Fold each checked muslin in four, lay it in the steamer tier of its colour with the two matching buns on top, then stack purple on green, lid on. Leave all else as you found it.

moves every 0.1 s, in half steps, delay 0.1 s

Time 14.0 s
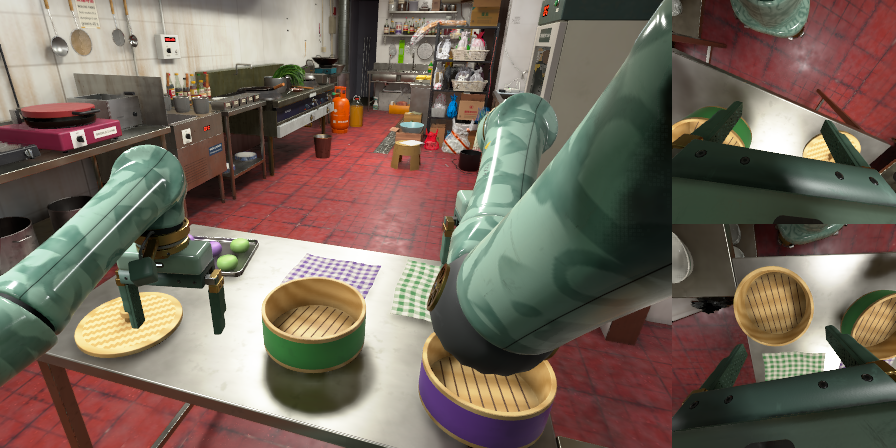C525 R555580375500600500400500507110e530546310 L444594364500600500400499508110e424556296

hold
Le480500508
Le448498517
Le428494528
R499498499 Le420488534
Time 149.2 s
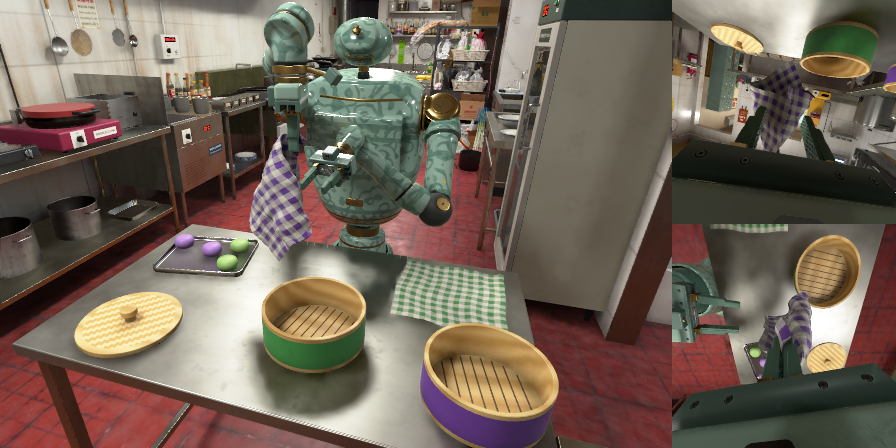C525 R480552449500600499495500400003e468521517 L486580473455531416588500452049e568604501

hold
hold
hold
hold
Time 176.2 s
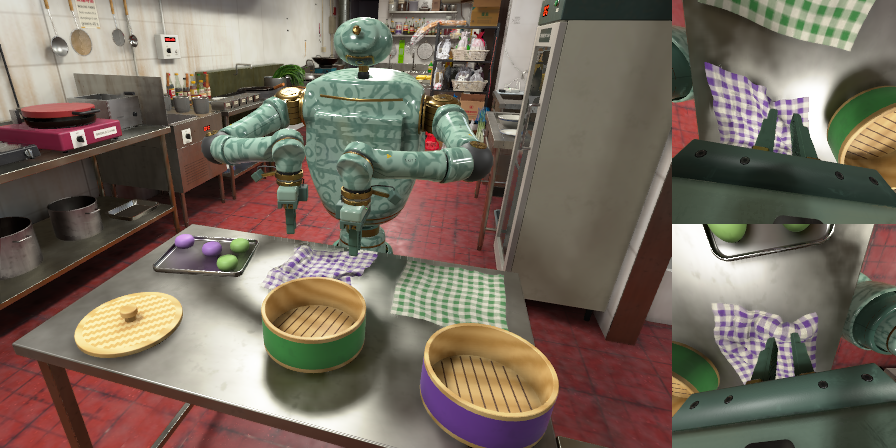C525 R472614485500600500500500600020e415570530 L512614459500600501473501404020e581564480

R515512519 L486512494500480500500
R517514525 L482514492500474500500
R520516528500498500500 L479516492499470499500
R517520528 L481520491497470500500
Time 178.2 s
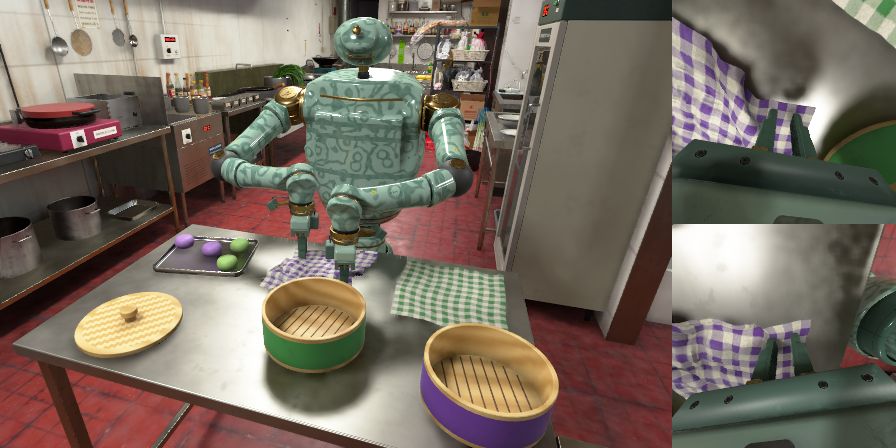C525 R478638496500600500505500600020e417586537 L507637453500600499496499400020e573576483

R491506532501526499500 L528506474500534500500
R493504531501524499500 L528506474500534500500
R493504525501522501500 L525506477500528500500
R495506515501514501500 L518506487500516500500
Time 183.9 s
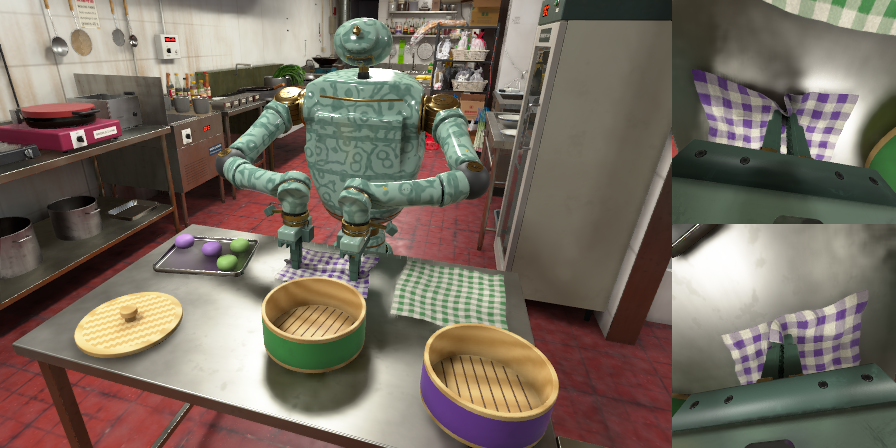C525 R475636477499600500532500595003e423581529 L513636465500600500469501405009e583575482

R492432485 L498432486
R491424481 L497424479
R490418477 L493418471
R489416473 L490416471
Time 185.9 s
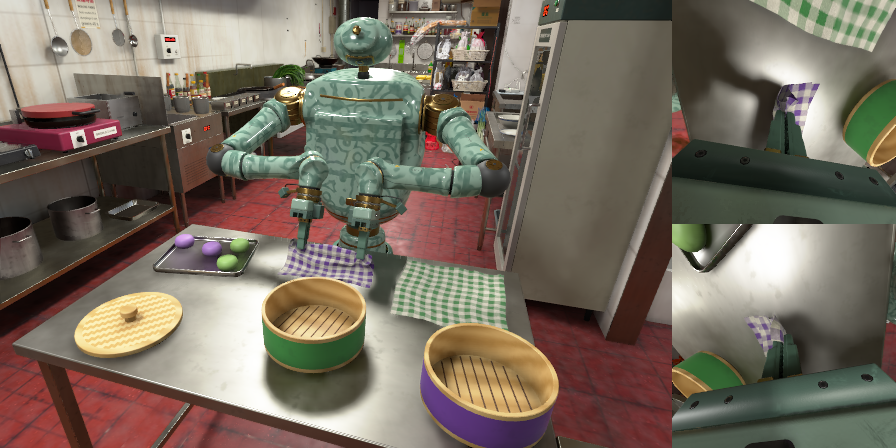C525 R479630490487591461529541586002e417583535 L517630477487591461471459413002e596578486

R508522530490500504520 L511522530490500504520
R505512517 L508512517493500501500
hold
L500500500
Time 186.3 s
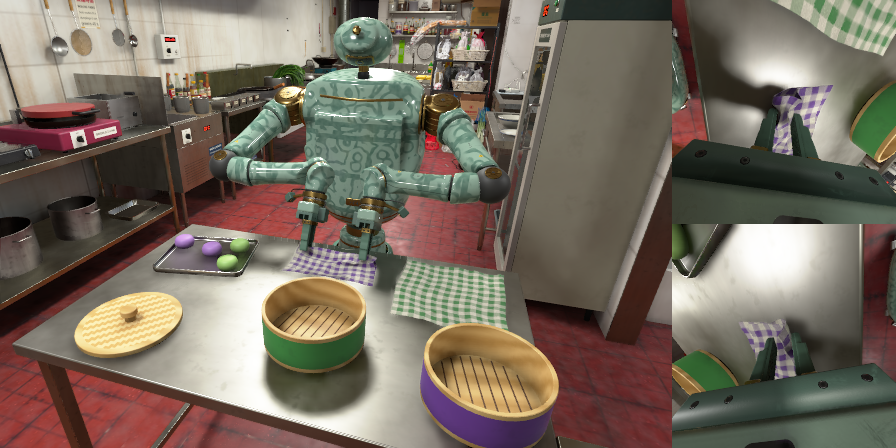C525 R480634495485588456528547584022e418586536 L519633482485589456472453416022e597581487

R501500504 L500500503
R506500519504500499500 L506500519504500499500
R512500535510500496500 L512500535510500496500
R515494543514500495500e503502500 L515494543514500495500
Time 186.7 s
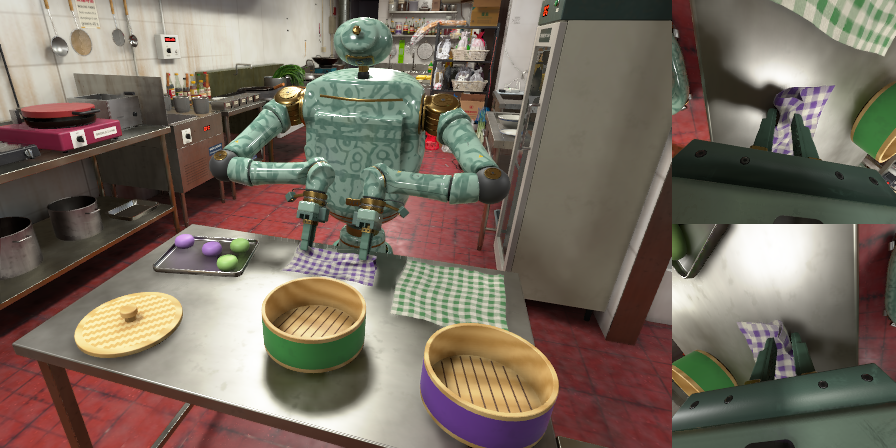C525 R481634498486590458528544585022e418586536 L520633485485590458471456415022e597581487

R515486546519500494500 L516486545519500494500
R507464531524500491500 L510464529524500491500
R498442515529500490538 L501444510530498489538
R484446506524500491500 L493448501526488493500
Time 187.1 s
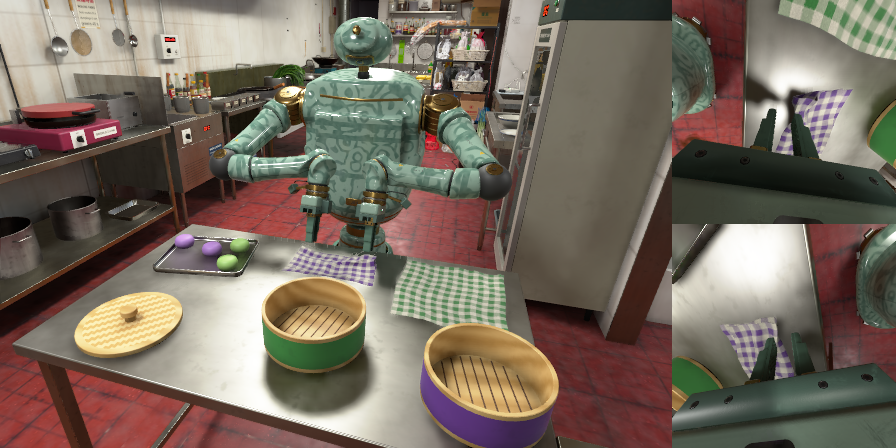C525 R483628505491596472530529591022e416580534 L522628492490596473470471409025e596574484

R474462507514500495500 L487466498514476498500
R466472510509500498500 L485480495508470500500
R460482512507498499500 L483488494506466500500
R457484512504498499500 L482492492504464502500
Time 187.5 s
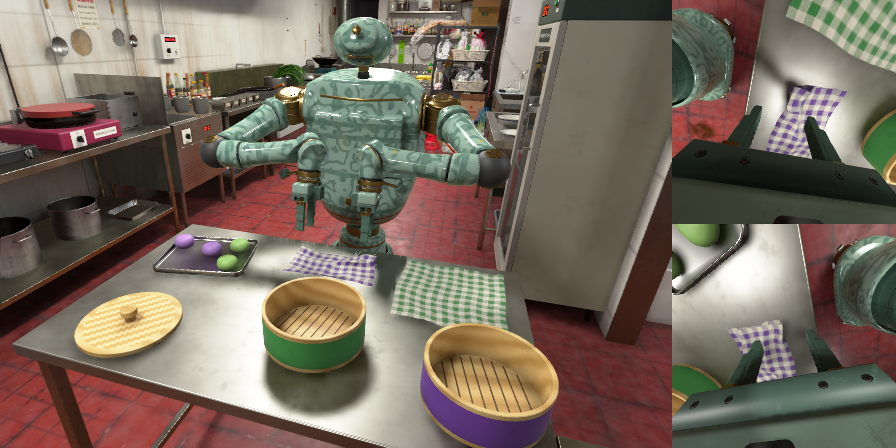C525 R477621507494598483530518594060e409574537 L520622491496598483487482403060e591568481

R457486512504500499500 L482492495504464502500
R457486512504500499500e467494535 L482492495504464502500
R455484513504498499500e468494537 L482492495504466502500
R455484513504498499500 L481492493504466502500
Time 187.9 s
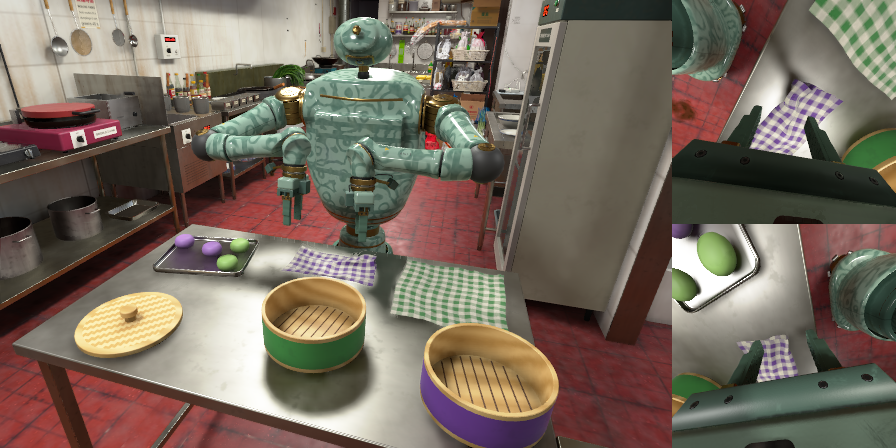C525 R467618510495599486530515594060e402572545 L516620490499599485514485402060e586564480

R455484513504500499500 L481492493504464502500
R457486515506500500500 L482492495503464503500e482494498
R455486513506500500500 L483492496506464503500
R457486512504500499500 L482494495506466503500
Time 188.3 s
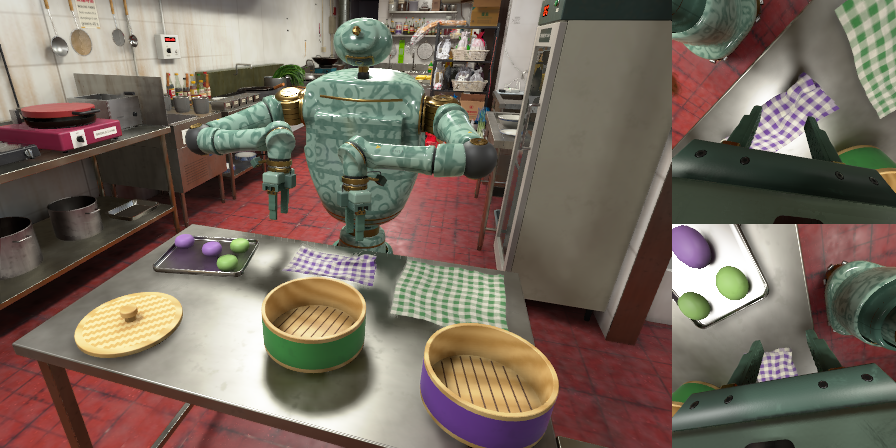C525 R458615512496599490529511595060e395568553 L512619489501599489540489409060e582562479

R457486512504498499500 L481492493504466502500
R455486513506498497500 L481492493504464502500
R455484513 L482492495504464502500
R455484513504500499500 L482492495504464502500
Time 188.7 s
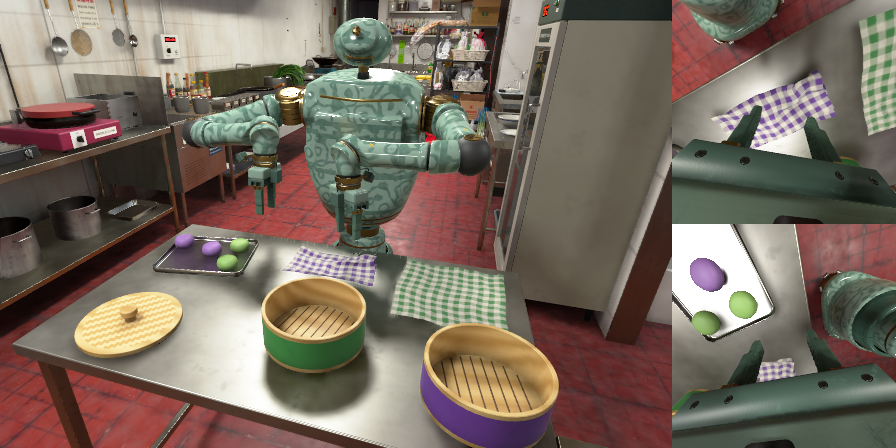C525 R448612515498600493528507596060e390565563 L507617487502600493563493422060e577559479

R457486515506500500500 L482492495504466502500
R457486512504500499500 L481494493503466503500
R457484512504498499500 L481492493503464503500
R455484513504498499500 L480492496504466502500
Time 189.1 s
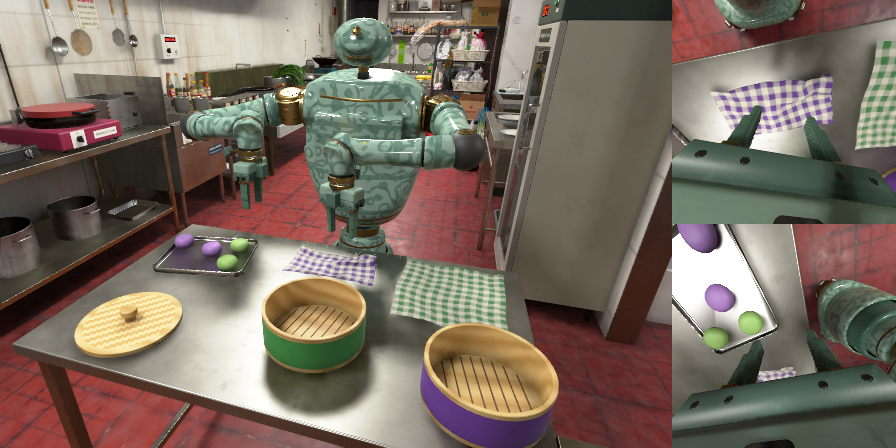C525 R439609517499600496528504596060e387562569 L504616486502600496579496439060e574557479

R457486512504500499500 L480494496506466503500e486498502
R460488512504500499500 L482494495504468502500e490500501
R467488511 L486494496503474503500
R480492508503500500500 L492496497501484501500
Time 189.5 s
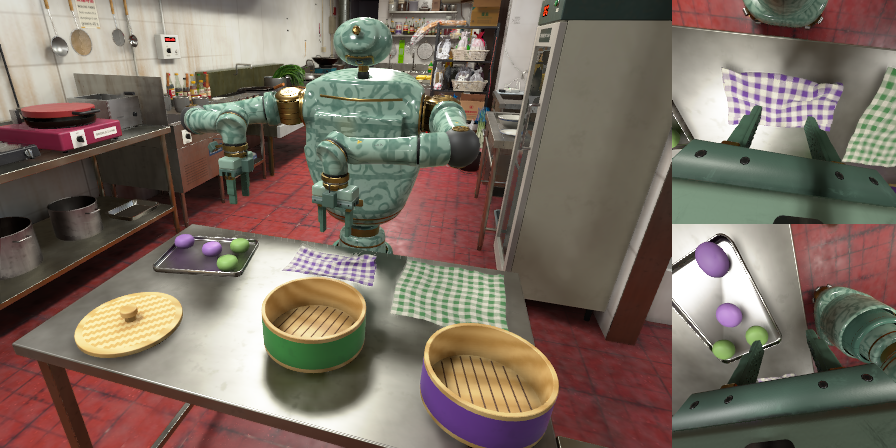C525 R429606520500600500527500596060e385559579 L499614484501600500593499464060e571555479

R494496503
hold
hold
L501500499
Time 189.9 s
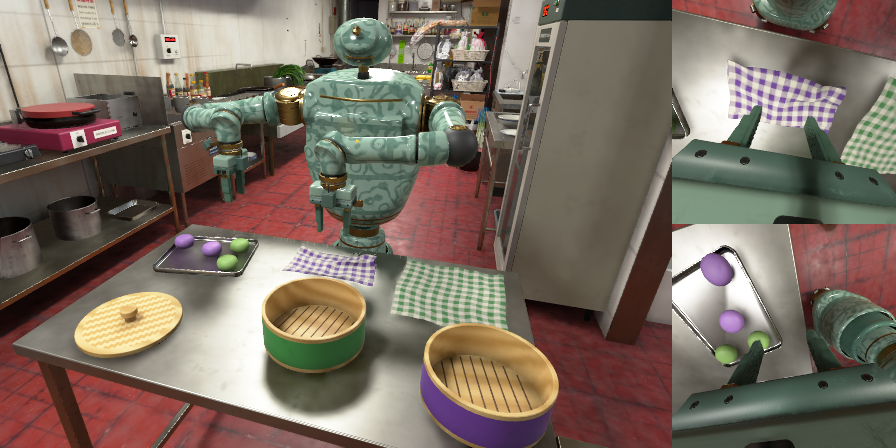C525 R427605520500600501527499596060e385558579 L498614484500600501595500468060e570555479

L501512489500498500500
L501528477499496501500
L501552475
L501570477
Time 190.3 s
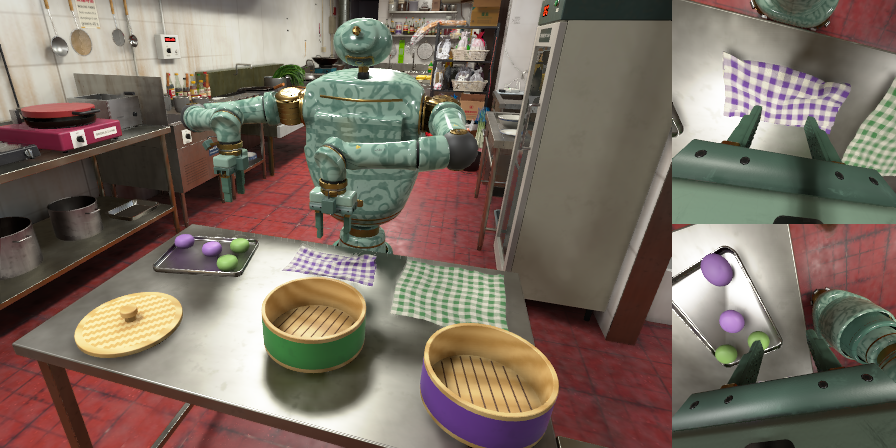C525 R427605520500600501527499596060e385558579 L498620480500600500595500470060e571559479

L502568487
L502556496
L501546501
L500536503
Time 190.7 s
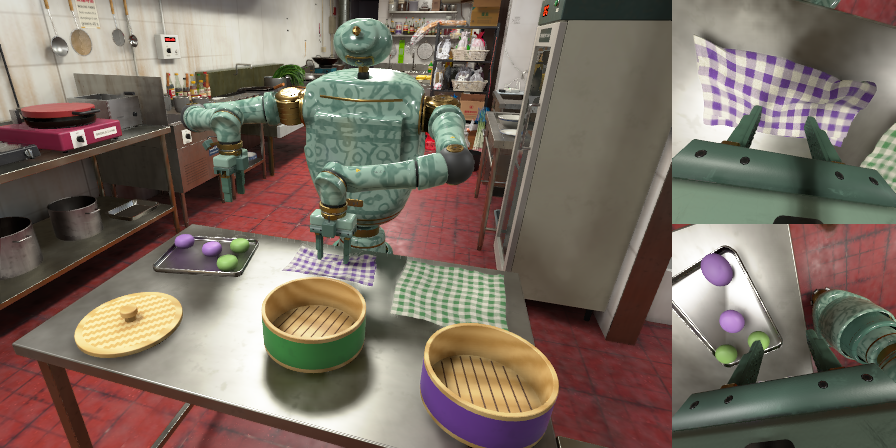C525 R427605520500600501527499596060e385558579 L499634478500600500595500470060e570568481

L499524501
L501512501
L501506501
L501504501
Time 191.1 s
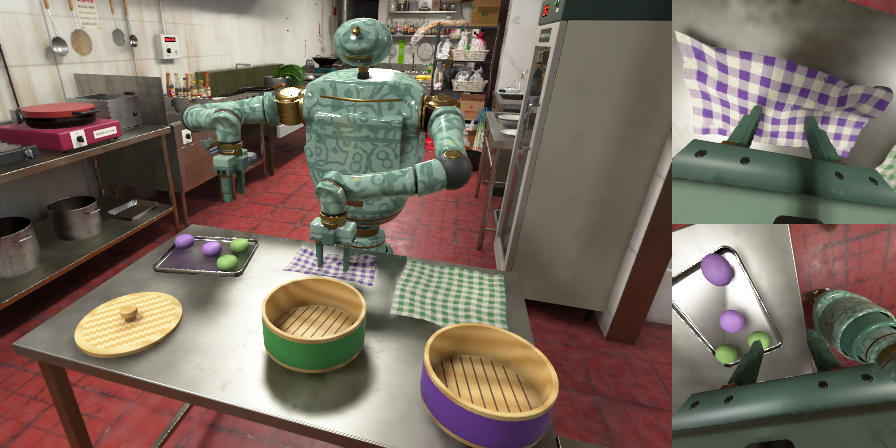C525 R427605520500600501527499596060e385558579 L499637478500600500595500470060e570570481

L500506500
L500506500500498500500
hold
L501506501500500500490
L501506504500500500490
